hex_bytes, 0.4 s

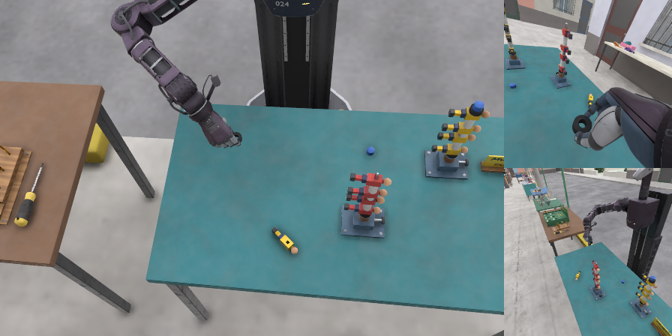R -143 1177 693, 35 92 18, 45 0 -89, 16, tips 12 18 104, 13 58 106, 6 36 58, -8 34 51, -18 33 47. Base. Camera 1394, -7 89 45, 100 8 0

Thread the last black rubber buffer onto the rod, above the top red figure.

ACEBFC76F7E480D81CFC08008008008008008008008008008008008007FE8077F3800800800
